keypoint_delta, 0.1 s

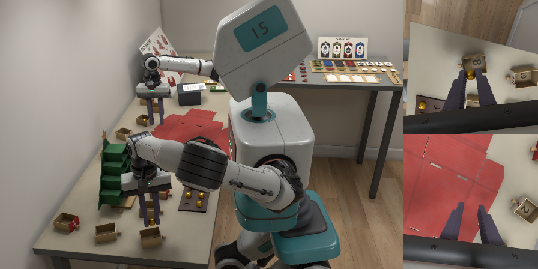R -211 768 1427, 2 100 -6, -99 3 11, 31. L -168 773 837, 1 100 1, -97 1 -25, 21. Base. Camera 1649, -1 50 86, 100 3 0

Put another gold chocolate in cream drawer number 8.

R523497456506499498505501483 L494506494504500497494500497
